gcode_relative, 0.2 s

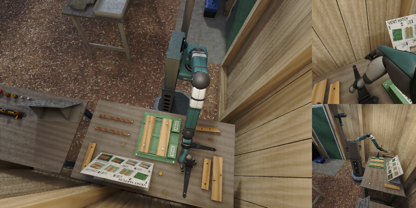R 145 -714 1013, 57 -51 -65, -66 -75 0, 70, tips 15 -12 123, 15 101 125, 7 44 74. Base. Camera -43 -799 2198, -9 37 -92, 98 22 -1

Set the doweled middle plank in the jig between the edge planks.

G91 G1 X0.0 Y0.0 Z0.0 A0.0 B0.0 C0.0 S69.6
M100 (base) 54.8 0.0 -0.2
